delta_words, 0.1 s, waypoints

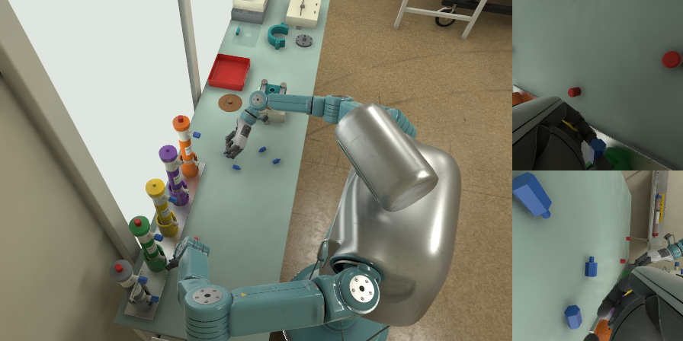R -84 1223 902, -70 71 -2, 3 -1 -100, 14, tips 17 27 106, 17 67 108, 7 43 74. L -229 1195 450, -70 70 -15, -33 -50 -80, 3, tips 19 -34 106, 19 -59 108, 6 -45 62. Base. Camera 1254, 2 83 55, 100 -3 0

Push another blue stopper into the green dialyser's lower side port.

R away 1 cw 1 open 1t499500500i500500500m500500499 L right 1 down 1 tipaway 0 close 3t500494497i502509495m500500501 B500500500
